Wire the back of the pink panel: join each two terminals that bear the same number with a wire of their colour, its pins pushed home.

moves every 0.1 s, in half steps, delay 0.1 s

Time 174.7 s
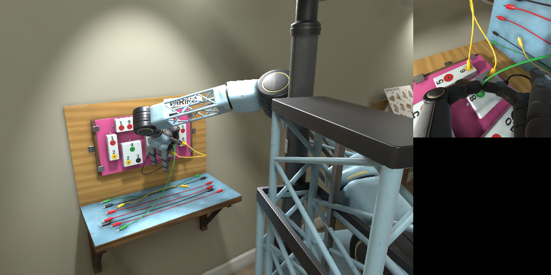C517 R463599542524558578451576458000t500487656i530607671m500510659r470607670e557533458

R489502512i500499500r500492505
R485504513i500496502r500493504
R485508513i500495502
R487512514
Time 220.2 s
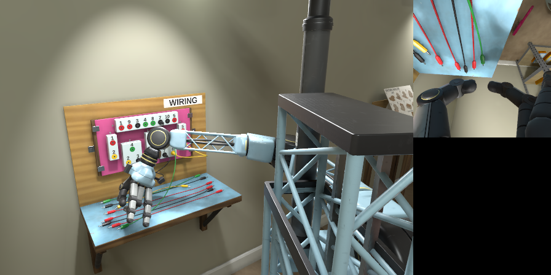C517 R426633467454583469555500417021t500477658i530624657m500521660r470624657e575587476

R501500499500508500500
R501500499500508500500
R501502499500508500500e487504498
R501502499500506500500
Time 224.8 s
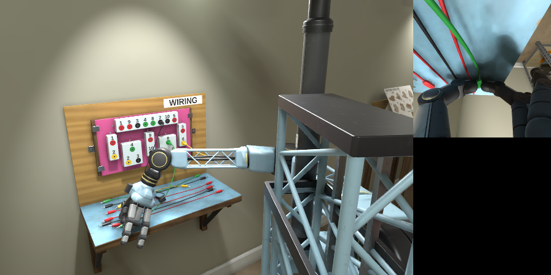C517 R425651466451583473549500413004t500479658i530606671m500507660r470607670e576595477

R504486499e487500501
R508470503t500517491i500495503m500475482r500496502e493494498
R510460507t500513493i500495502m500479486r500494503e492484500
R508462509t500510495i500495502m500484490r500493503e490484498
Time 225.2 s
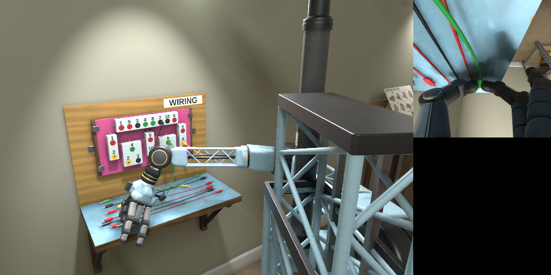C517 R426648466451583473549500413004t500480658i530600674m500508661r470601673e577594477

R507472504t500509495i500497501m500485491
R506486503i500497501r500496501
hold
hold
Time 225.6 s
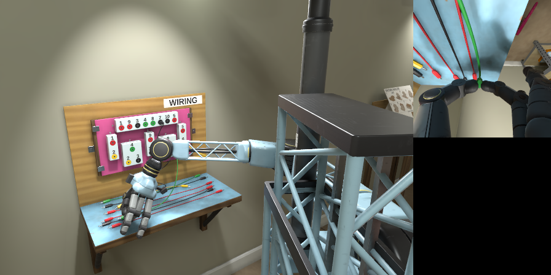C517 R427643468452583473549500413004t500480659i530595676m500508661r470594676e578591477

hold
hold
hold
hold
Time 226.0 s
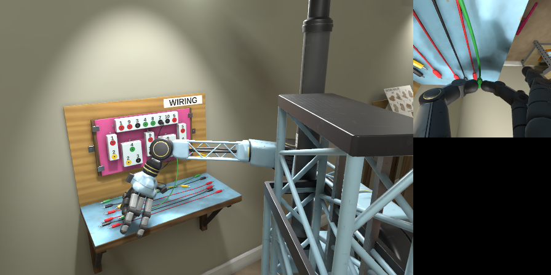C517 R427642468452583473549500413004t500480659i530594677m500508661r470593676e578591477

hold
hold
hold
hold
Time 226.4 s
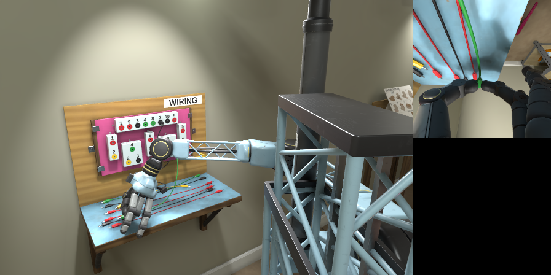C517 R427642468452583473549500413004t500480659i530594677m500508661r470593676e578591477

hold
hold
hold
hold
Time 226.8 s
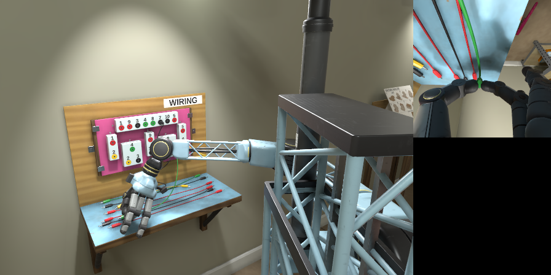C517 R427642468452583473549500413004t500480659i530594677m500508661r470593676e578591477

hold
R506494500499502501500
R511486503494506503500
R521472508489510503500
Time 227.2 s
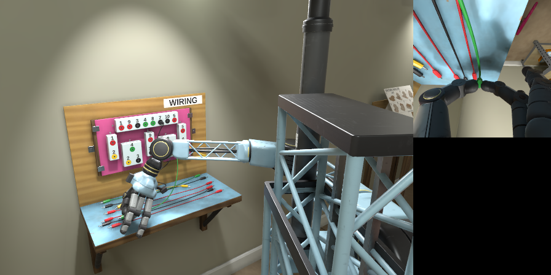C517 R427642468451583472548499413004t500480659i530594677m500508661r470593676e578591477

R529460511484514504500
R539446515479520507500e534506504
R545436518473524506500
R548430521470526506500t500510495i500501500m500484490r500501500
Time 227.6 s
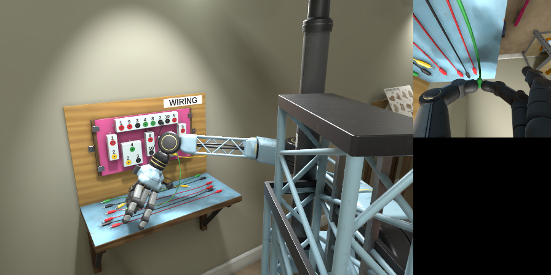C517 R432634470446579469540491409004t500480659i530594677m500508661r470593676e586591478

R549428520470526506500t500511494m500482489e549504503
R550428521470526509500t500513493m500480487e551510501
R549430522470526509500t500515491m500478484e550508500
R548428524469526508500t500516490m500476482e545502498
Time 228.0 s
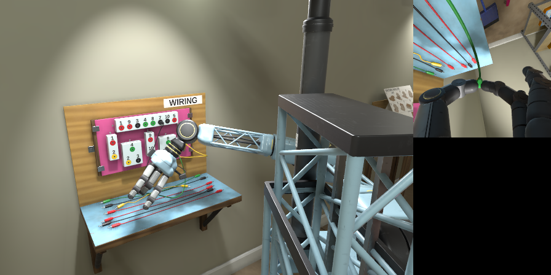C517 R441619474436569465523474406004t500480659i530595677m500507662r470594676e600592478

R545428524469526508500t500518489m500473480e544500497
R543432528469526508500e541500497
R543434528472526508500e537500495
R540436528472526508500
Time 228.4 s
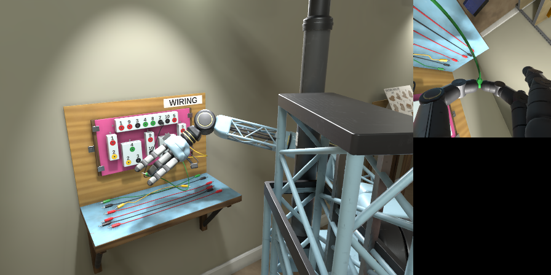C517 R450604479426558465507455411003t500480659i530595677m500507662r470594676e612592476

R537436531470526509500
R533440532469526508500
R530444535469526508500
R527446535472526508500
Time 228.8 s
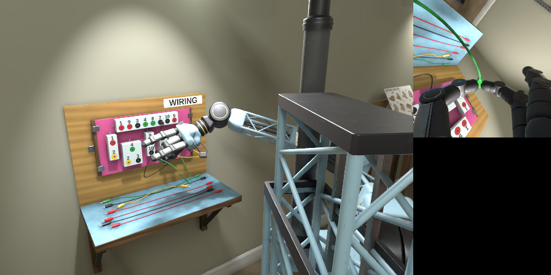C517 R457591485417547469493437423003t500480659i530595677m500507662r470594676e623591474

R525452537472526508500e521490493
R519456540472526508500e517494495
R515462541470528509500
R509466544470528509500
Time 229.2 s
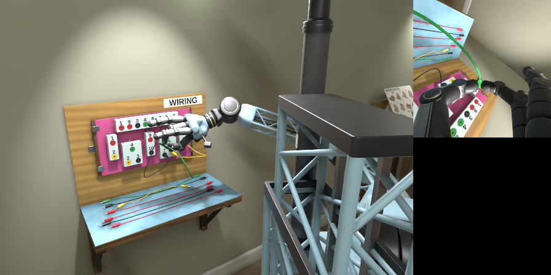C517 R461580493410537476484422440003t500480659i530595677m500507662r470594676e630589472

R505476545470526509500
R499478551472526508500
R496482551472528508500
R492488552473526506500
